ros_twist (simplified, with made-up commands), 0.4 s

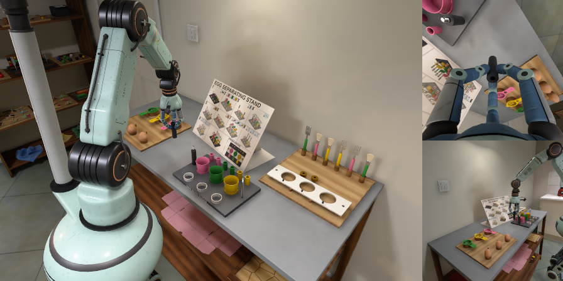R 403 253 988, 0 1 -100, -24 97 1, 15, tips 0 -15 146, 13 8 146, -14 8 146. Base. Camera -199 -613 1596, 58 60 -55, 71 -70 -2

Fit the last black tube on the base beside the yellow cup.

twist: {linear: {x: -0.004, y: -0.231, z: 0.056}, angular: {x: 0.00, y: 0.01, z: -0.02}}
gripper: {position: 0.000}
thumb: {thumb_x: 0.000, thumb_y: 0.000, thumb_z: 0.000}
index: {index_x: 0.000, index_y: 0.000, index_z: 0.000}
middle: {middle_x: 0.000, middle_y: 0.000, middle_z: 0.000}
cmd_vel: {linear: {x: 0.000, y: 0.000}, angular: {z: 0.000}}
